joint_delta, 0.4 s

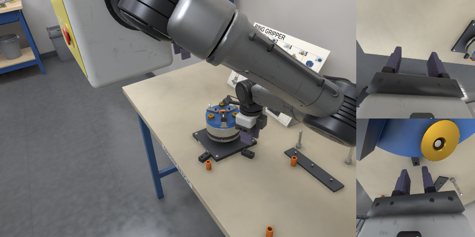R joints 49 30 -99 106 46 -74 -26, 343 -92 86, -1 0 -100, 93 36 0, 30. L joints 48 74 -79 124 64 -73 50, 351 358 229, 0 0 -100, -6 -100 0, 60. Torso joints 597. Base. Camera -140 -662 698, 32 75 -58, 88 -46 -11

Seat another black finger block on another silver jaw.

R480491489453479538473500 B500500500
